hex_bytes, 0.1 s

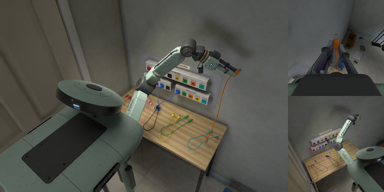R 392 535 773, 85 48 -21, -24 0 -97, 15. Base. Camera 1123, -4 65 76, 100 6 0

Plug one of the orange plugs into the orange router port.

8B27FE7B3803852801FFF800800800
